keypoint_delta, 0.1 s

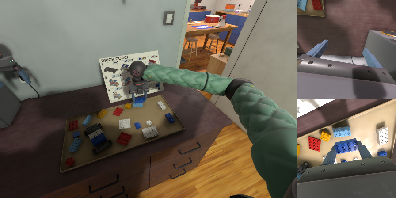R -53 521 583, 0 100 1, 96 0 26, 62. L -654 346 505, 0 100 0, -98 0 -21, 110. Camera 607, 0 66 75, 100 0 0

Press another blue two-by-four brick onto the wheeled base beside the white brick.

R458501465511499496489499501 L501500500499500500499500500
